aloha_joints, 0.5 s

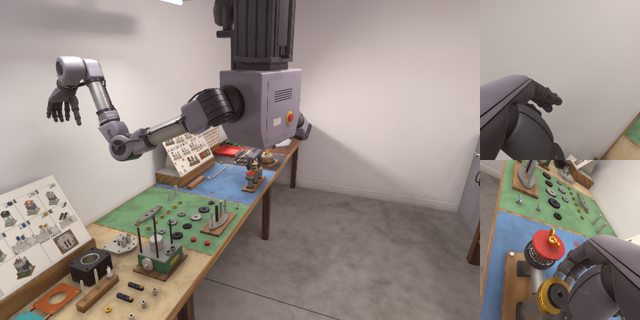R joints -2 50 79 88 -77 -87, 364 -498 930, 0 0 -100, 31 95 0, 42, tips 14 17 125, 23 74 125, 5 73 125, -11 40 64, -27 38 58. L joints 56 27 95 28 -114 3, 593 424 1370, 0 0 -100, -100 0 0, 96, tips 15 12 123, 26 -105 124, 5 -106 125, -16 -106 122, -40 -102 103. Torso joints 789. Base. Camera -589 918 1618, 56 -75 -35, -80 -60 0
[0.983, 0.463, 1.666, 0.480, -1.992, 0.047, 1.00, 0.015, 0.012, 0.123, 0.026, -0.105, 0.124, 0.005, -0.106, 0.125, -0.016, -0.106, 0.122, -0.040, -0.102, 0.103, -0.035, 0.873, 1.383, 1.542, -1.340, -1.527, 0.43, 0.014, 0.017, 0.125, 0.023, 0.074, 0.125, 0.005, 0.073, 0.125, -0.011, 0.040, 0.064, -0.027, 0.038, 0.058, 0.789, 0.000, 0.000, 0.000]

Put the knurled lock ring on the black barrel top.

[0.983, 0.463, 1.666, 0.480, -1.993, 0.047, 1.00, 0.015, 0.012, 0.123, 0.026, -0.105, 0.124, 0.005, -0.106, 0.125, -0.016, -0.106, 0.122, -0.040, -0.102, 0.103, -0.424, 0.961, 1.721, 1.183, -0.630, -0.432, 0.28, 0.016, 0.033, 0.122, 0.022, 0.067, 0.124, 0.005, 0.066, 0.124, -0.011, 0.040, 0.058, -0.027, 0.038, 0.054, 0.788, 0.000, 0.000, 0.000]
